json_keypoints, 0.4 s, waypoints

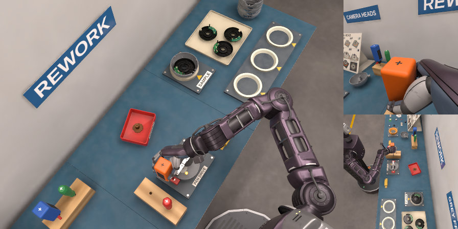R 456 49 252, -14 72 -68, 98 22 3, 36, tips 13 15 105, 17 64 105, 4 64 106, -11 63 102, -23 64 92. Base. Camera 254 179 1177, 31 -29 -91, -76 -65 -4
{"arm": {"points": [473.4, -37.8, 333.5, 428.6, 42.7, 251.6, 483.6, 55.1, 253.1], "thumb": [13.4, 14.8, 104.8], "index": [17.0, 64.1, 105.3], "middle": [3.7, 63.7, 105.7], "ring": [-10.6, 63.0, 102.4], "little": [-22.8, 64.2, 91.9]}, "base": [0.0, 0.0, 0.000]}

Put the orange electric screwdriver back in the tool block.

{"arm": {"points": [483.6, 29.2, 320.4, 458.7, 116.6, 239.3, 500.4, 119.6, 240.5], "thumb": [13.7, 40.9, 97.8], "index": [16.8, 50.9, 102.5], "middle": [3.8, 55.6, 103.4], "ring": [-10.6, 59.6, 101.4], "little": [-22.4, 63.5, 92.0]}}
